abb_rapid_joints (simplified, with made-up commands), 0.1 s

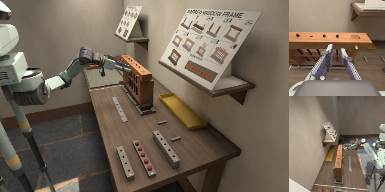R joints -75 73 55 139 -52 -86 -48, 722 92 267, 90 1 -44, 1 -100 0, 22. Torso joints 606. Base. Camera 444 -871 622, 33 81 -48, 93 -38 0
MoveAbsJ [-75.4,73.4,55.1,138.9,-52.1,-86.1,-47.5], v10, fine, tool0;
g_MoveTo 21.8;
Set_torso [606.4];
Set_base [0.0,0.0,0.0];

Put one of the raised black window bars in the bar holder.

MoveAbsJ [-71.2,82.5,48.6,130.7,-66.8,-93.6,-47.5], v400, fine, tool0;
